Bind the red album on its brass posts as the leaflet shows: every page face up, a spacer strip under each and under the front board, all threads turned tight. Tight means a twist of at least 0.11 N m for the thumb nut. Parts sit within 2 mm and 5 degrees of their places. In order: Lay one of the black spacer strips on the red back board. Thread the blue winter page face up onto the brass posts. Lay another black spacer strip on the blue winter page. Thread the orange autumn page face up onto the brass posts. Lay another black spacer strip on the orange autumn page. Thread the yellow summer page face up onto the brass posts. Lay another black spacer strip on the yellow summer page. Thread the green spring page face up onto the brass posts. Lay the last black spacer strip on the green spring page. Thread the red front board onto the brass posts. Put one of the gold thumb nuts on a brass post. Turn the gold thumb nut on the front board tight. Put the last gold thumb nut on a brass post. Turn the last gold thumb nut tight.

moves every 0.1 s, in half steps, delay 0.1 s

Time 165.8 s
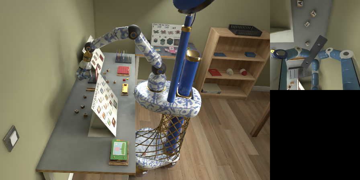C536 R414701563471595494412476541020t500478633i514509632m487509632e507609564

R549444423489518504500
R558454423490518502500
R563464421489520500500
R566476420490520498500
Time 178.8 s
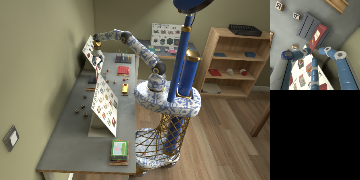C536 R424721655490600502400490501022t500481646i516510646m483510647e494636607

R498500499500500500500
hold
hold
R501512498
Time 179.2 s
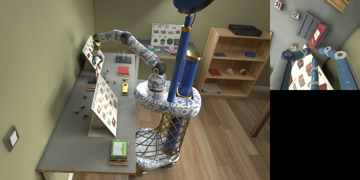C536 R424721655490600502400490501022t500481646i516510646m483510647e493637607

R501526498
R498530499
R500528500
R500524500
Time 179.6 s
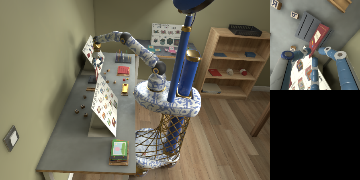C536 R424726654490600502400490501022t500481646i516510646m483510647e493638608

R500520500
hold
hold
hold
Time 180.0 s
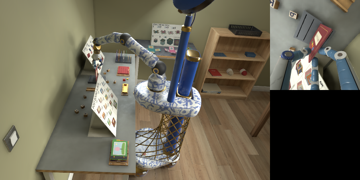C536 R424730654490600502400490501022t500481646i516510646m483510647e492640608

Rt500504500i496498500m504498500
hold
Rt500504500i496498500m505497500
Rt500504500i496497500m505497500
Rt500504500i496497500m505497500
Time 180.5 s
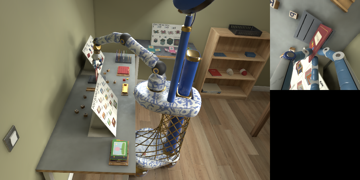C536 R424730654490600502400490501013t500485646i513508647m488507647e492640608

Rt500504500i496497500m505497500
Rt500504500i495497500m505497500
Rt500499500i495497500m505497499
Rt500503499i496498498m504497498
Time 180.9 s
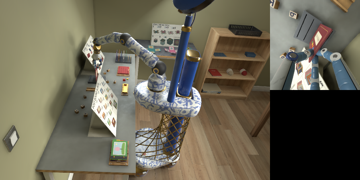C536 R424730654490600502400490501005t500488647i509505647m492505647e492640608

Rt500509495i491494493m510493493
Rt500515492i484491488m517490487
Rt500515492i483490487m518489486
Ri483490488
Rm517490488
hold
Rm517489487
hold
R500498500
R500492500
